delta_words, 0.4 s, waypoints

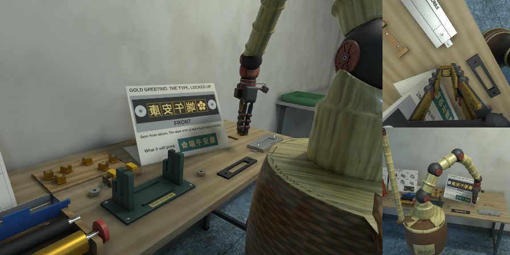R 231 321 1051, -2 100 -1, 27 0 -96, 23. Base. Camera 1229, 2 30 95, 100 -6 0

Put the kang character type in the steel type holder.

R right 97 down 21 away 53 ccw 26 close 10 B500500500
